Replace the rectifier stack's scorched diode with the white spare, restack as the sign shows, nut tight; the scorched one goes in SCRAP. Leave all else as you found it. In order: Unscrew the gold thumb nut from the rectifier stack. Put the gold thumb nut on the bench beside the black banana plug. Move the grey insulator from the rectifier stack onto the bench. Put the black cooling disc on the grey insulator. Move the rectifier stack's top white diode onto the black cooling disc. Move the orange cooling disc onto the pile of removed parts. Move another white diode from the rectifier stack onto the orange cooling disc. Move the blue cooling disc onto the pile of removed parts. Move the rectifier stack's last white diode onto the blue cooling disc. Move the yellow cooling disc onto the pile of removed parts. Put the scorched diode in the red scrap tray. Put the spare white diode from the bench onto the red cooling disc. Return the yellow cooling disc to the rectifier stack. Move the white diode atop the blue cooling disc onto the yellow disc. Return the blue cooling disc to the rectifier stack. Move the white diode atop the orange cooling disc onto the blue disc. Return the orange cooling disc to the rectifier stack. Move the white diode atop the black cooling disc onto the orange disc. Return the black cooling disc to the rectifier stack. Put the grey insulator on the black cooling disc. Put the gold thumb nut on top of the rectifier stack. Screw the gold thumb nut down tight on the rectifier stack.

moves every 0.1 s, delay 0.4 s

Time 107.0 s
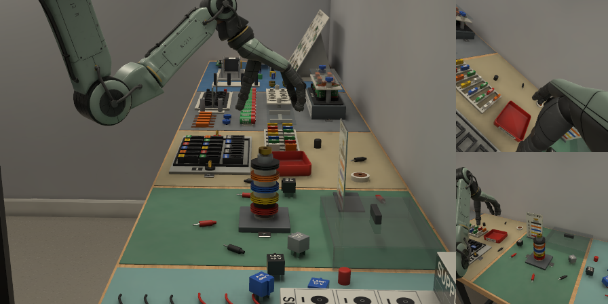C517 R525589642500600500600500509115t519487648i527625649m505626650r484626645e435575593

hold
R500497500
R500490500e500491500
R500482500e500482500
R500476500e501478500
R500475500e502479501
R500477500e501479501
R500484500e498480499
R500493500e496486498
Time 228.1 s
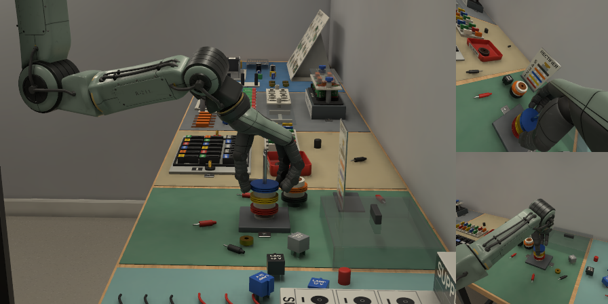C517 R519610560500600500594500534059t520517649i528595650m505596650r484591646e413565577

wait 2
R500488500
R500475500
R500465500
R500459500
R501458501
R502462503500501500500t500502500i500498500m500498500r500498500
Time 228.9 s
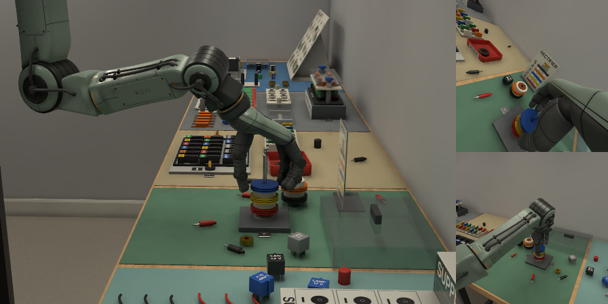C517 R519606560500600500594500534062t520516649i528597650m505597650r484597646e414565577

R510471513501505500500t500500499i500499500m500499500r500495500
R519481524501508501500t500505499i500497499m500498499
R526492534500511500500t500501500i500499500m500498500r500499500
R529502538500513500500m499500500r500499500
R526519535500511499500t500507500i500496500m500498500
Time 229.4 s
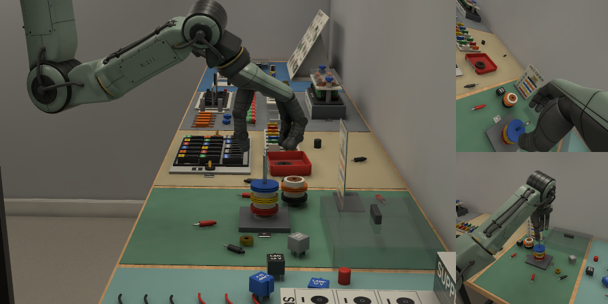C517 R520586561501600499595499532061t520516649i528596650m505596650r484597646e420564575

R521533527501508499500t500501500i500498500m500499500
R512544517501506499500t500504500i500497500m500498500
R507547509t500498500i499500500
R502541503500501499500m500499500
R500530500
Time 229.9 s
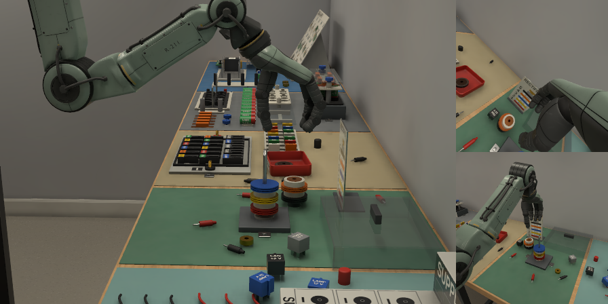C517 R533588580500600499599500513054t520521649i527593650m505594650r484593646e424564577

R499516500
R499505500i501500500
hold
hold
R500508500
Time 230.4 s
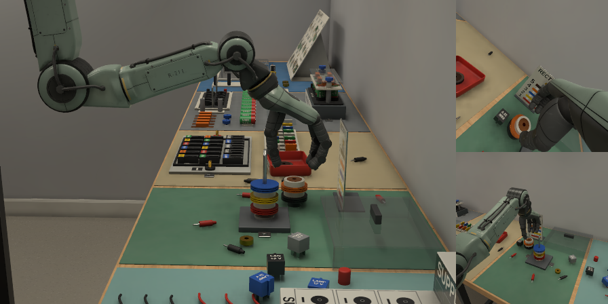C517 R536607583500600500600500508053t520520649i527592650m505593650r484593646e421564577

R500516500t500502500i500498500m500498500r500498500
R500516500i500499500m500499500r500497500
R500512500t500508499i500496499m500498499
Rt500502500i500498500m500498500
R500502500t500505500i500496500
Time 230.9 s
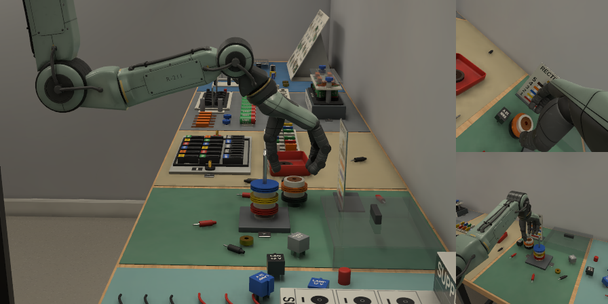C517 R535610583501600500600499508053t520520649i528592650m505593650r484593646e420564577

Rt500498501i500500501m500500501
Rt500502500i500497500m500497500r500496500
Rt500504500i500495500m500494500r500493500
Ri500494500m500490500
Rt500504500i500495500m500495500r500494500
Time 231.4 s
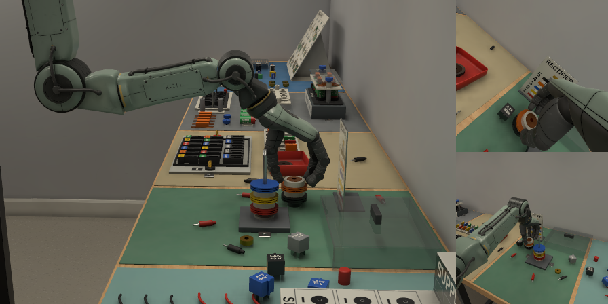C517 R536615583501600500600499508044t520526649i527588650m505590650r484590646e420564577

Rt500499500i500495500m500499500r500495500
Rt500506499i500497499m500499499r500495500
Rt501513497i500495498m500497498
Rt501512498i500497499m500497499
Rt501512498i499495499m500496499
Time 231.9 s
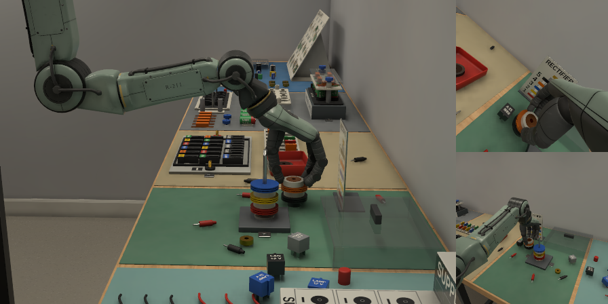C517 R536615583501600500600499508036t520527649i527582650m505583650r484581646e420564577

Rt500511498i499493499
Rt500512498i499492499m500494499r500499500
Rt500512497i500491498
Ri500492498
R499496500
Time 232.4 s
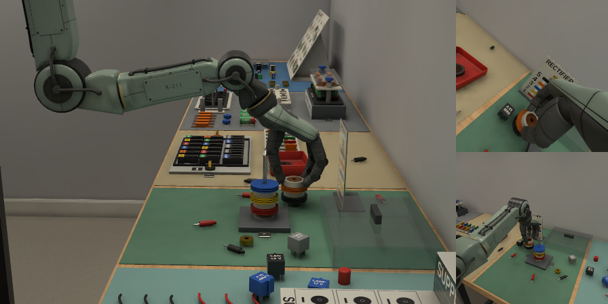C517 R536615583501600500600499508034t520530648i527582650m505584650r484578646e420564577

R499488500
R500476499
R500464498
R498456497500499500500t501514497m501494498
R496453495500498500500t501516496i500492498m501493498
R492454489500497501500t501518496i499491498
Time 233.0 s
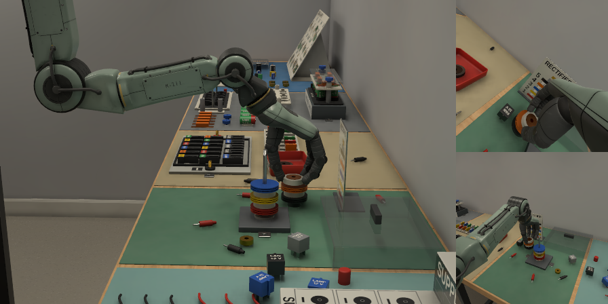C517 R535611583501600500600499508033t520530648i527581650m505583650r484577646e420564577

R487457483500494501500m501492498
R482467476500492501500
R477481469500490500500m500492497
R474495466500489500500
R474505466500489501500
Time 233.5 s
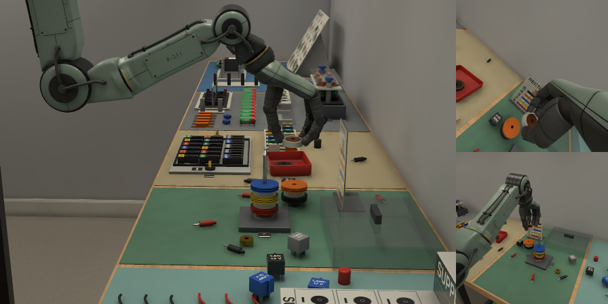C517 R533587580501600500599499512032t520531648i527581650m505583650r484577646e424564576

R479512473500491501500
R488517485500495501500
R496514494499498501500
R499507499
R500502500
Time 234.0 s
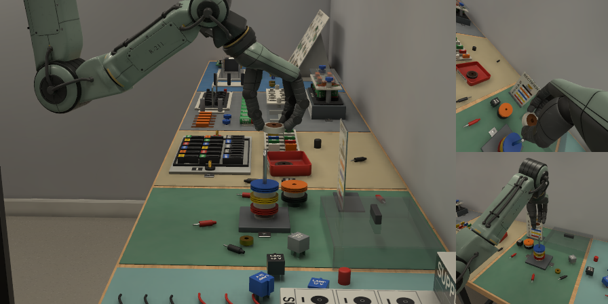C517 R520582563502600501595498531032t520531648i527581650m504583650r484577646e420564574

R500500500
hold
R500501501499500500500
R501505503497500502500
R501508504496500502500t500517495m501492497
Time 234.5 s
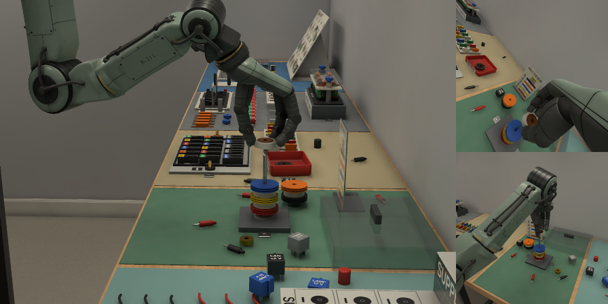C517 R518587560501600500594499534032t520531648i527581650m504583650r484577646e418565575

R501508502
R500508501
R500508500
R500506499
hold
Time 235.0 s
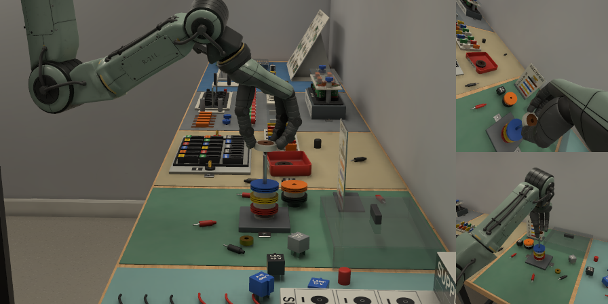C517 R519589561499600496594502534032t520531648i527581650m504583650r484577646e418565575

hold
hold
R499509500501500498500
R498518500501500496500
R498525500501500496500
